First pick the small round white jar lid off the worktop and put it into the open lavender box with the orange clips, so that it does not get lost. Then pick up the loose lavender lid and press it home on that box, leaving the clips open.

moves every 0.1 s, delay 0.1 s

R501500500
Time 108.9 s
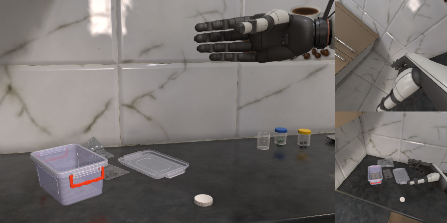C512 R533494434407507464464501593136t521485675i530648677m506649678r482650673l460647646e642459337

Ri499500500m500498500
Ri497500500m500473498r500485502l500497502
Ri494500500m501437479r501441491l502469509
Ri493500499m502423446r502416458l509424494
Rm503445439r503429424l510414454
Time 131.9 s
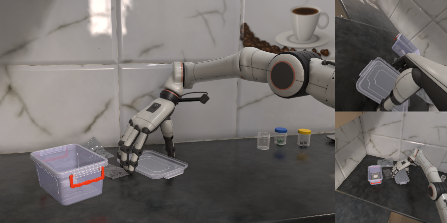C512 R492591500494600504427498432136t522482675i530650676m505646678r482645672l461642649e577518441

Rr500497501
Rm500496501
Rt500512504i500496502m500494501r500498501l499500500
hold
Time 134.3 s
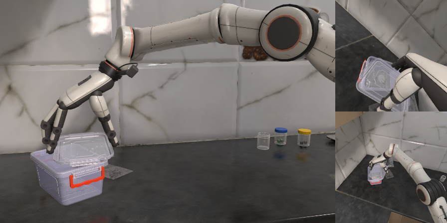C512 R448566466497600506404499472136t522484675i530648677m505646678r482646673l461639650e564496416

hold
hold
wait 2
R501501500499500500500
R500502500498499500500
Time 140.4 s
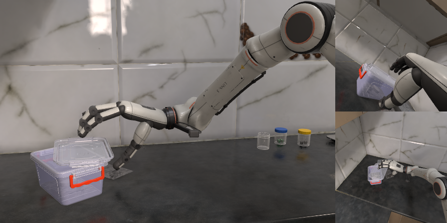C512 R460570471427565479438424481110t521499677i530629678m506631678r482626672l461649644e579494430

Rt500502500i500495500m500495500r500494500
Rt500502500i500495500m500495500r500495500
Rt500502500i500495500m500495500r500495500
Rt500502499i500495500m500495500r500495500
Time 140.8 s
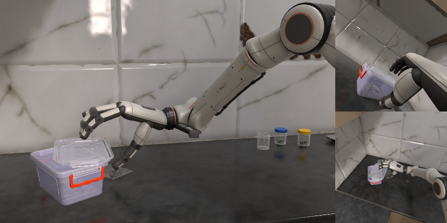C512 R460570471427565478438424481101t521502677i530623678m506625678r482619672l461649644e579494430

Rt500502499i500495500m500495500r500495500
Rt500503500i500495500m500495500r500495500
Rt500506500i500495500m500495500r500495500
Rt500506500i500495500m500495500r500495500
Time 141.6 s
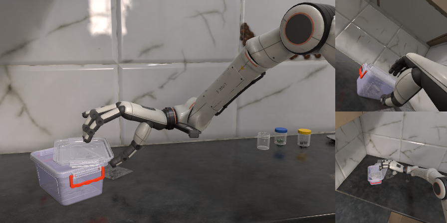C512 R460570471427565478438424481078t522512677i530610678m506612678r483607672l461649644e579494430

Rt500505500i500495500m500495500r500496500
Rt500505500i500495500m499495500r500496500
Rt500505500i500495500m499495500r500496500
Rt500504500i500495500m500495500r500496500
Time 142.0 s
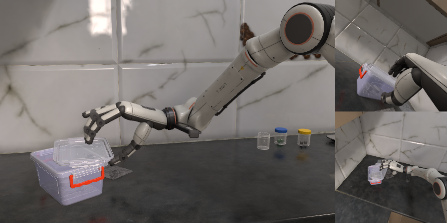C512 R460570471427565478438424481066t522518677i530604678m505606678r483602672l461649644e579494430

Rt500504500i500495500m500495500r500496500
Rt500504500i500495500m500495500r500496500
Rt500504500i500495500m500495500r500496500
Rt500504500i500495500m500495500r500496500
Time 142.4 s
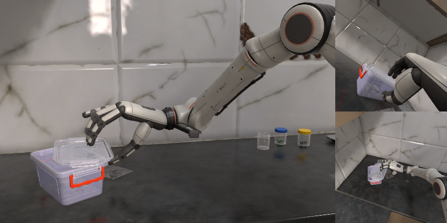C512 R460570471427565478438424481053t522523677i529597678m506599678r483596672l461649644e579494430

Rt500504500i500495500m500495500r500496500
Rt500504500i500495500m500495500r500496500
Rt500504500i500495500m500495500r500496500
Rt500504500i500495500m500495500r500496500
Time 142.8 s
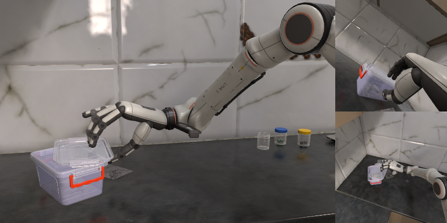C512 R460570471427565478438424481044t522527677i529591678m506593678r483592672l461649644e579494430

Rt500504500i500494500m500495500r500496500
Rt500504500i500494500m500495500r500496500
Rt499504500i500494500m500495500r500496500
Rt499504500i500494500m500495500r500496500
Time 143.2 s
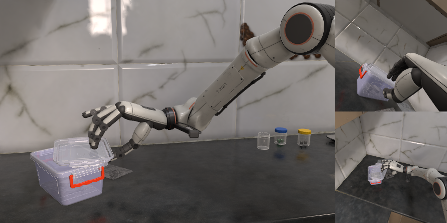C512 R460570471427565478438424481031t521532677i529583678m506586678r483586672l461649644e579494430

Rt500504500i500494500m500494500r500496500
Rt500504500i500494500m500494500r500496500
Rt500504500i500494500m500494500r500496500
Rt500504500i500494500m500494500r500496500
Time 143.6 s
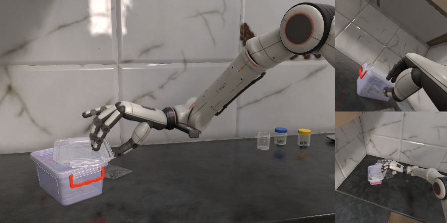C512 R460570471427565478438424481021t521536677i530578679m506579678r483582672l461649644e579494430

Rt500504500i500499499m500494500r500496500
Rt500504500m500499499r500496500
Rt500504500r500496500
Rt500505500r500496500
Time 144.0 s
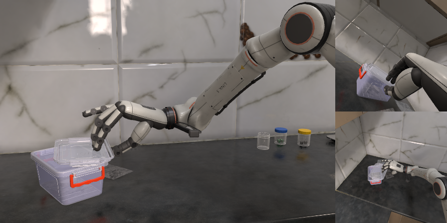C512 R460570471427565478438424481014t522541677i530576678m505578678r483577672l461649644e579494430

Rt500504500
R502499499t500501500
Rt500502499i500499499r500498500l498497502
Rl497493504
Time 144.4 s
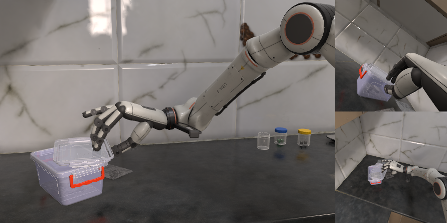C512 R461570471427565478438424481013t522543677i530577678m505578678r483574672l459648645e579494430

hold
Ri500499500l498493504
Rl498493503
R501499499l498493503
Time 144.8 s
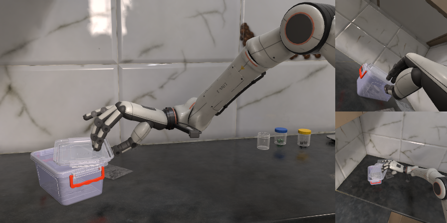C512 R461570471427565478438424481012t522544676i530577678m505578678r483573672l456638650e579494430

Rl498493503
Rl498492503
Rl498492503
Rl499492502
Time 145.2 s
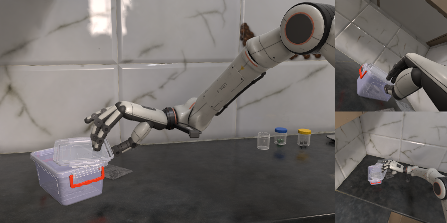C512 R460570471427565478438424481013t522543676i530576678m505578678r483573672l453628654e579494430

hold
hold
Rt500505499l507493500
Rt501511497i500495498m500496498l507487500
Rt501517495i499492497m501495497l506483500
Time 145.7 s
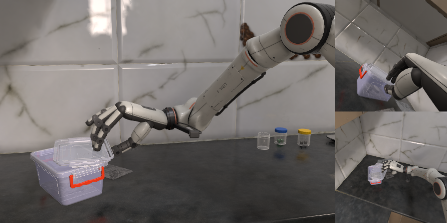C512 R460570471427565478438424481012t522544676i530576678m505579678r483573672l458620655e579494430

Rt501515496l502483500
R501500499499500500500m501494497r500498499l501483500
Rm500494498l500483500
Rl500483500
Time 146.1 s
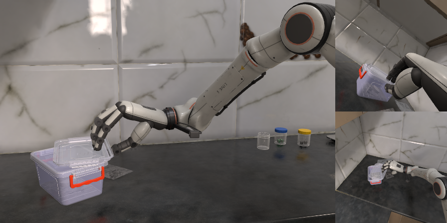C512 R461570470426564478439423482009t522547676i529575677m506578677r482573672l461598655e579495430

R501498499l500483500
R503490500l500486500
R505481501
R507473501t501514496i500493498m500494498l501495500
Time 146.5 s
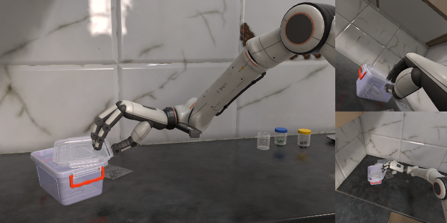C512 R461567471426564478439423482006t521548675i529575677m506577677r482573672l460578655e581492429

R508469501i500492498r500497499
R510463502i500491497m500496499l500498500
R513458503499500499500i500490497m500496499r501497499l500498500
R511458505493499496500m500496499r501497499
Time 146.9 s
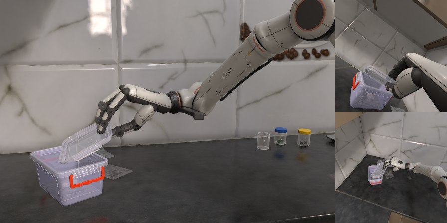C512 R464553472427564478438424482000t522553674i530574677m506573677r482571672l461574655e586484426

R508460505486499492500t500509498i499489496r500500501l501498499
R503468505480499488500t500510498r500501501l501498499
R500476504478499487500
R498481504476501486500t500511497i499489496r500499500l501500500
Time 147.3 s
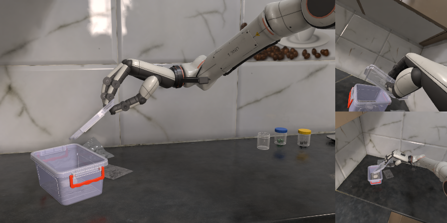C512 R467539473437567462428431498000t522552675i530573678m505572677r483570672l461573655e587483426

R498485504477502485500
R497488503478503484500
R496491502478505484500
R496493501478506484500t500512496i499488495m501497499r500499499
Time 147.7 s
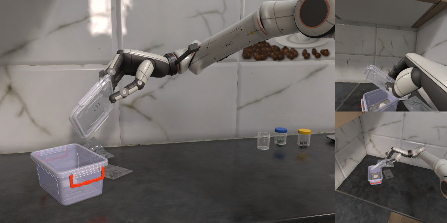C512 R466533474452564440414454520000t522552675i530573678m505572677r483570672l462573655e585488428

R496495501479507484500
R496496502480508484500
R496497501480508484500
R496499501480509483500
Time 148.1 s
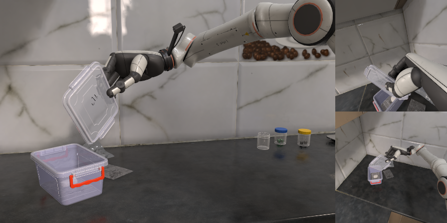C512 R465531474460553425409486539000t522552675i530573678m506572677r483569672l462573655e583491430

R497500500480510483500
R498500500481511484500
R498502500482511483500
R497503500482512483500
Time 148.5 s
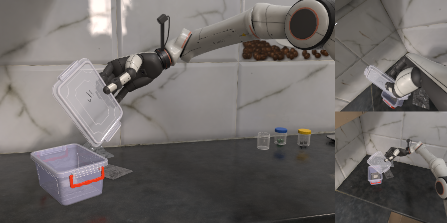C512 R463531474460539417417522551000t522552675i530573678m506572677r483569672l462573655e581492430

R497504499482513483500
R498505499482513484500
R499506498483513483500t499512497m500498500l499499500
R499507498484513483500
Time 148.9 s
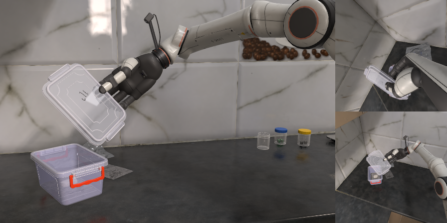C512 R461533474452527417437556554000t522552675i530573678m506572677r483569672l462573655e581491428

R499507498484514483500
R499509498484515483500
R499511497485516483500i499488495l501498499
R499513497485516483500
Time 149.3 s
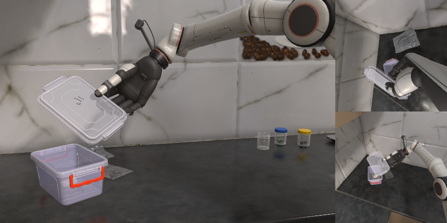C512 R459537474440520423467581548000t522552676i530573678m506572678r483569672l460573655e580490426

R499515496486517483500
R500519497487517484500
R500522496487516484500
R500524497490512487500
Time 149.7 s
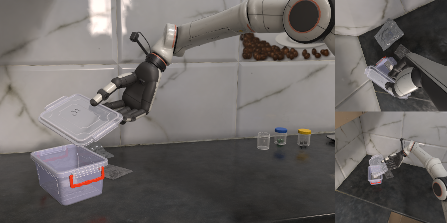C512 R458545474426522436499594533000t522552676i530573678m506572678r483569672l461572655e578489424

R500522498493507491500
R502513499497503496500
hold
hold
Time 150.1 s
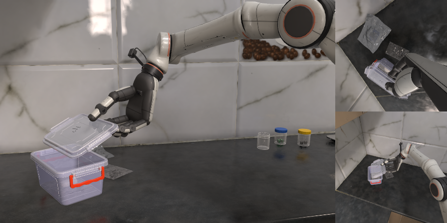C512 R457553473423525442513596524000t522552676i530573678m506572678r483569672l461572655e576491424

hold
R502507501499500502500i498487495l502500500
R502516502497501504500
R503520502496501504500
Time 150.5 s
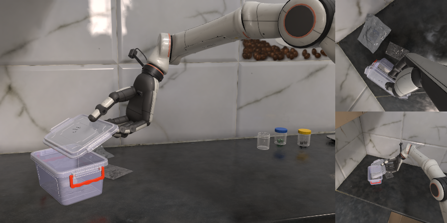C512 R457555474422523441511597523000t522552676i529572678m506572678r483569672l462573655e576492425

R504518502497501504500
R504515501
R504513501499500501500t499512496l499500500
R503512501
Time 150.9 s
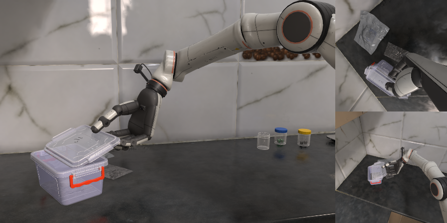C512 R458563475421517441507598519000t522552676i529572678m506571678r483569672l462573655e577494427

R503513500
R503512499
R502511500
R502507500i500489495m500497498l501498499
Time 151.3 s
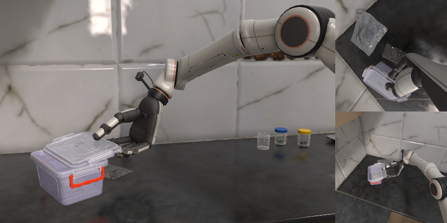C512 R459568475421516441506598518000t521550676i529572678m506570677r483569671l461574655e576496429

R501502499501500500500
hold
hold
Rt500511497i499492497m500499500l501499500
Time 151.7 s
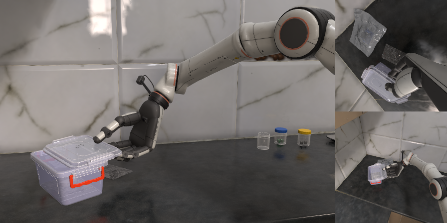C512 R459570475421515441505598518000t522550676i530572677m506569677r483569671l461575655e576496429

Rt500504499i500497499m500499500
Rt500499500i500501500m500501500r500501500l500501500
Rt500499500i500501500r500502500l500501500
Rt500498500i500501500m500503500r500503500l499503500
Rt500498500i500502500m500503500r500503500l500503500
R502498500t500495500i500507500m500508501r500508500l500507500
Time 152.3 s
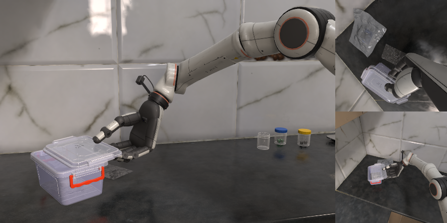C512 R459570475421516441506598518004t522547676i530574678m506571676r483571671l461577656e576496429

Rt500490500i500518501m500514500r500513500l500516500
Rt500486500i500521501m500521501r500519501
Rt500483500i500518500m500515500r500523501l498520500
Rt500482500i500518499m500521501r500516501l500516500
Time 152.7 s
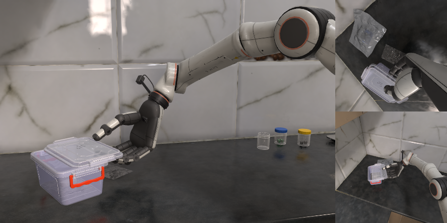C512 R459570475421516441506598519035t522535676i530593679m506589677r483588672l461592656e576496429

Rt500482500i500518499m500522500r500517501l500519500
Rt500482500i500519500m500523501r500516501l501520499
Ri500513500m500516500r500517500l501513500
Rt500494500r500513500
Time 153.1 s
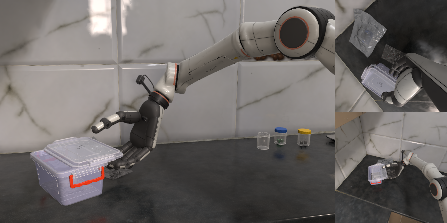C512 R459570475421516441506598519085t521511677i530618678m506617678r483614673l461620655e576496429

Rt500501500l500504500
Rt500503500r500503500
hold
hold
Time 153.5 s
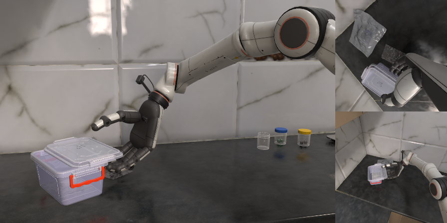C512 R459570475421516441506598519086t521512676i530620678m506621678r483621673l461624655e576496429

hold
R502498500
R505498503
R510498507
R517497512
R521493516
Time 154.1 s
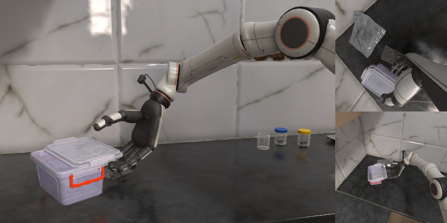C512 R462570478421516441506598519086t521512676i530620678m506621678r483621673l461624655e578496430

R520479515
R515467511
R509465506
R505474502
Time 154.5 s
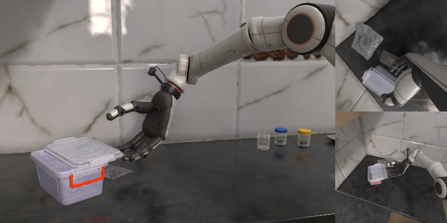C512 R469559484421517441507598519086t521512676i530620678m506621678r483621673l461624655e582493431

R501485500
R501494499
hold
hold
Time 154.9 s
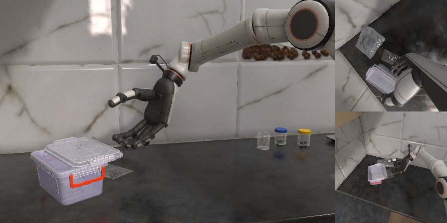C512 R470555484421517441507598519086t521512676i530620678m506621678r483621673l461624655e582492431

R502493500504497503500t500498500i500503500m500502500r500502500l500502500
R502488501508493505500t500492500i500508500m500508500r500508500l501503499
R501486501513488507500t500487500i500513500m500513500r500513500l500509497
R499488500517484509500t500483500i500514500m500516500r500516500l499514494
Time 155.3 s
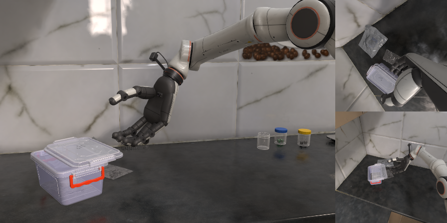C512 R470552485426519435497595530101t521505677i530628678m506628678r482629673l461628654e583492431

R498490499518483510500t500483500i500517500m500517500r500517500l499515494
R497492498518483510500t500483498i500517498m500517499r500517499l500513494
R496492497519483510500t500484494i500517495m500517496r500517495l501512493
R496493496519483510500t500486493i500514493m500514494r500514494l501508495
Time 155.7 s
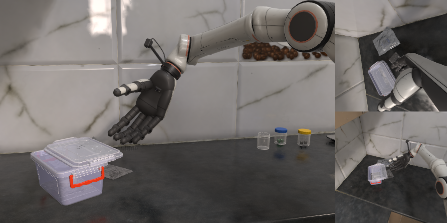C512 R469549484442529424473581551136t521483675i530650676m506650677r482651672l461646646e581494431

R496494495519483509500i500509495r500509495l500506496
R496494495518482509500l499505497
R495494494518482509500l499505497
R495496494519482509500l499505496
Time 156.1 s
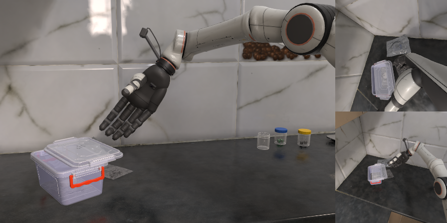C512 R468548482457542420451563560136t521474669i530659671m506659672r482660667l462650644e579496431

R495495493519482508500l499505496
R495496492518482508500l499504497
R495497492518482508500
R495498492518482508500
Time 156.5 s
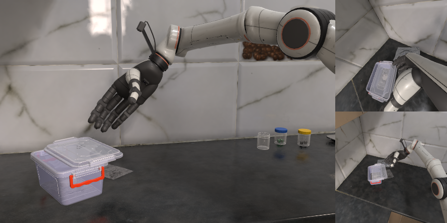C512 R466548479472560425427538557136t521474669i530659671m506659672r482660667l461653642e577497430

R495497491518482508500l499504497
R495498490518482508500
R495499490518482507500
R496500490518481507500
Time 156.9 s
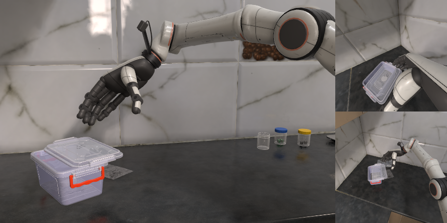C512 R464548476483577438410514542136t521474669i530659671m506659672r482660667l461654641e575496428

R495500489518481507500
R495500489518481507500
R495501489518480506500
R496502489518480506500
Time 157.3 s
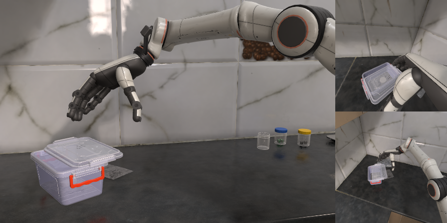C512 R461550473490590458401496515136t521474669i530659671m506659672r482660667l461654641e573496425

R496503488517480506500
R496503488517479507500
R495505488517480506500
R496507488517479506500
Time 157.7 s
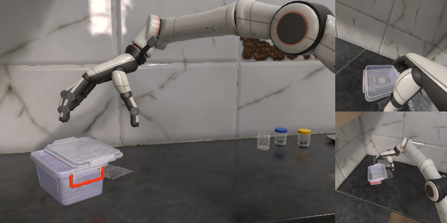C512 R459552470491598481403487482136t521474669i530659671m506659672r482660667l461654641e572493422

R496508487516479506500
R496509487516479506500
R495512488515479505500
R495514488514480505500
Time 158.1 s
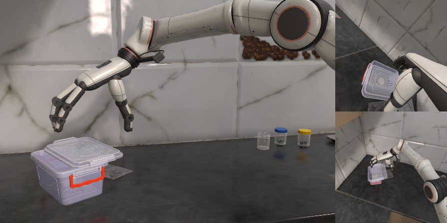C512 R456557465483599504417488446136t521474669i530659671m506659672r482660667l461654641e570492419

R495518490508487502500
R496518492502494500500
R498513496
hold
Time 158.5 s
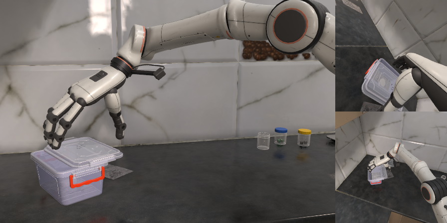C512 R453564463481598509425491435136t521474669i530659671m506659672r482660667l461654641e568495418

hold
hold
hold
R500501498502500498500t500503501i500499500r500499501l499502499
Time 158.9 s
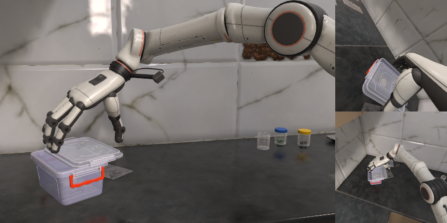C512 R453565463481598509425491435136t521474669i530659671m506659672r482660667l461654641e568495418

R498503497504499496500t500506502i500497501m500499500
R498506496504499496500t500502501i500499500m500501500
R499509497503499497500t500505501i500498501m500499500
R501510498502499498500t500508502i500496501m500498500
